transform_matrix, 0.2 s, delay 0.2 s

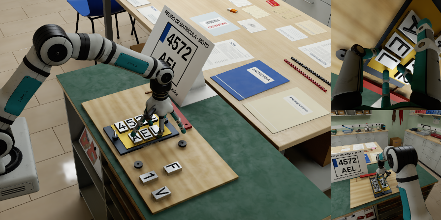R 633 61 895, -5 0 -100, 17 99 -1, 55, tips 0 -38 146, 100 -32 140, 22 31 146, -17 24 145, -94 -30 143. Base. Camera 199 -1145 1990, 28 73 -62, 94 -35 1
matrix: -0.984 0.171 -0.055 0.633 0.171 0.985 -0.003 0.061 0.053 -0.012 -0.998 0.895; gripper: 0.055; thumb: 0.000 -0.038 0.146; index: 0.100 -0.032 0.140; middle: 0.022 0.031 0.146; ring: -0.017 0.024 0.145; little: -0.094 -0.030 0.143
base: 0.000 0.000 0.000

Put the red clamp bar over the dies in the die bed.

matrix: -0.911 0.394 0.122 0.639 0.400 0.916 0.033 0.080 -0.099 0.079 -0.992 0.935; gripper: 0.065; thumb: 0.000 -0.041 0.146; index: 0.109 -0.035 0.133; middle: 0.024 0.034 0.146; ring: -0.023 0.032 0.147; little: -0.105 -0.034 0.136
